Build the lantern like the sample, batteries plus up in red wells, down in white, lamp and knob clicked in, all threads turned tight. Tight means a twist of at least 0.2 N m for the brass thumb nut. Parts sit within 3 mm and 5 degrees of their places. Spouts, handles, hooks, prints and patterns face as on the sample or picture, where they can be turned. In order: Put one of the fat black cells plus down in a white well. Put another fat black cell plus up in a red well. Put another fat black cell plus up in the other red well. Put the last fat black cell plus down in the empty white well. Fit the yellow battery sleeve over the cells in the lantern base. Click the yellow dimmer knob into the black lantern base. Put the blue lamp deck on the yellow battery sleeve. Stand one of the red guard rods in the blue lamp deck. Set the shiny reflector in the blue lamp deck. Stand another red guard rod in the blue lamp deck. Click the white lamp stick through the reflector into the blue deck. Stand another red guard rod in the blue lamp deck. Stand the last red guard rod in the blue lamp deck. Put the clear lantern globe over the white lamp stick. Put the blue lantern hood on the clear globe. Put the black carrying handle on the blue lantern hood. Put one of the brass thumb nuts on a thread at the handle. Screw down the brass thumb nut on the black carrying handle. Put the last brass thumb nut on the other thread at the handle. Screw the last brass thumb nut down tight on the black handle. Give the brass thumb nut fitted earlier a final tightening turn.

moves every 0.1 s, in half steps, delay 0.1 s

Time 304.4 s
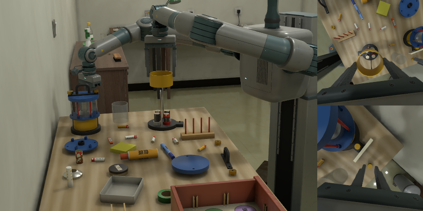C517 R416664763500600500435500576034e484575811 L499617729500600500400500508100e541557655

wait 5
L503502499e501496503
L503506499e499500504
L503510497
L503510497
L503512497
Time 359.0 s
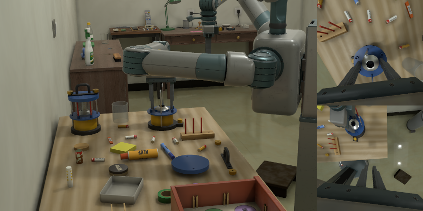C517 R553610758500600500508500600018e601531828 L499654729500600500400500508074e479582647

R486528418 L496440455500500500496
R481538388e395468417 L490440419
R476546367500500500503e379466396 L485450387500500500497
R475552353e370468375 L479468359
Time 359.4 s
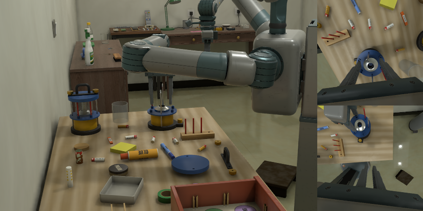C517 R550615746500600500508500600020e590527820 L498645722500600500400500508067e479577641

R474554349 L475484343500500500497
R475554347 L468494336
R475554347 L465498335500500500497e533510329
R475554347 L460500337e545510333
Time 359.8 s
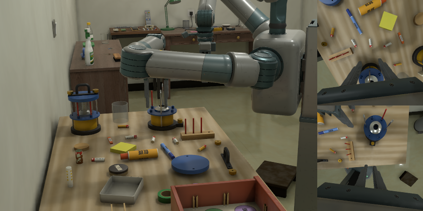C517 R545624722500600501508499600021e569522799 L493643697500600501400500508061e480576616

R475556351 L455498337498500499496
R477564365 L452498340
R481572388 L445498342498500499497
R487576422 L440498344
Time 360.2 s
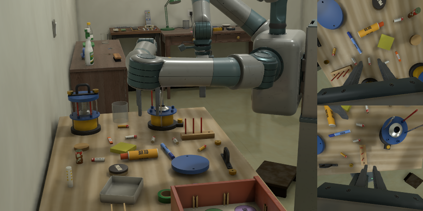C517 R541633698500600501508499600021e553524774 L485643671500600501400500508054e488578589

R493570452 L434498348497500501497
R498554478 L429498351e575514394
R501536492 L423498353497500501496
L416498355
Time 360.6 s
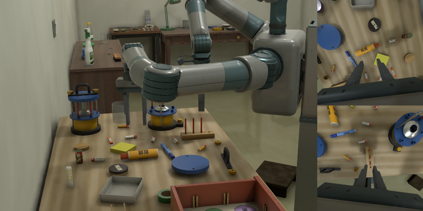C517 R539644690500600501508499600021e544529761 L474643646500600501400500508047e500582568

R502508501 L411498357499500502497
L405498361
L400498363499500502497
L396498368e514504486
